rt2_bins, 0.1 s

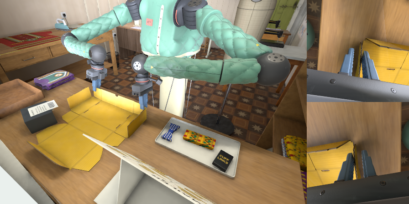R 629 -49 907, 21 -11 -97, -97 -18 -18, 18. L 572 282 907, 14 17 -97, 97 15 17, 18. Base. Camera 1024 727 1390, -62 -52 -59, -65 76 0

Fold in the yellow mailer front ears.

0 129 128 127 128 128 131 255 129 128 127 128 128 126 254 128 128 128
